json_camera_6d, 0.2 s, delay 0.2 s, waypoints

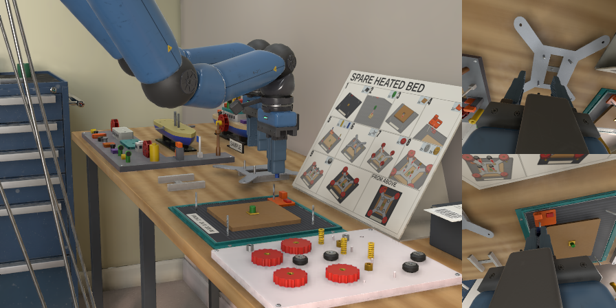R 96 27 1507, 0 98 20, 37 19 -91, 9. L 68 -26 1783, 0 98 20, 36 19 -91, 54. Base. Camera 405, 0 -98 -20
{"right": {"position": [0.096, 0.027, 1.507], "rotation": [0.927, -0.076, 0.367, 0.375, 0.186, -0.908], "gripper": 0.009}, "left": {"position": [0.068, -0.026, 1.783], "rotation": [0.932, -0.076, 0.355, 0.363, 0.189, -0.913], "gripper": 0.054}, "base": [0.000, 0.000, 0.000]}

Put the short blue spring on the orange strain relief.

{"right": {"position": [0.092, 0.038, 1.506], "rotation": [0.927, -0.077, 0.367, 0.375, 0.186, -0.908], "gripper": 0.000}, "left": {"position": [0.068, -0.027, 1.783], "rotation": [0.930, -0.080, 0.360, 0.369, 0.189, -0.910], "gripper": 0.054}, "base": [0.000, 0.000, 0.000]}
